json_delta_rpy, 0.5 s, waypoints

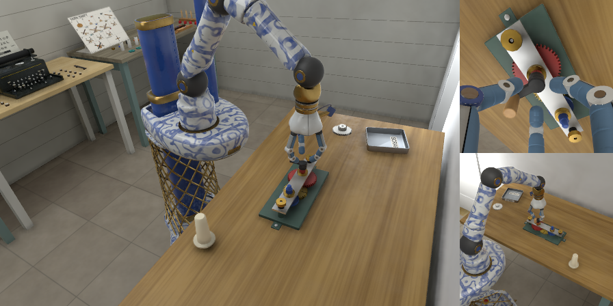R 524 73 952, 0 -1 -100, 78 -62 0, 36, tips 0 -26 146, 22 13 146, -23 13 146. Base. Camera 1027 -524 1504, -68 46 -57, 60 79 -8

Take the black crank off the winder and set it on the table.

{"arm": {"position": {"x": -0.5, "y": 1.6, "z": -16.4}, "rotation": {"roll": 0.0, "pitch": 0.0, "yaw": 1.3}, "thumb": {"thumb_x": 0.0, "thumb_y": 0.9, "thumb_z": 0.0}, "index": {"index_x": -0.8, "index_y": -0.4, "index_z": 0.1}, "middle": {"middle_x": -0.3, "middle_y": 0.3, "middle_z": 0.1}}, "base": {"forward": -0.1, "left": 0.1, "turn_left": 0.0}}
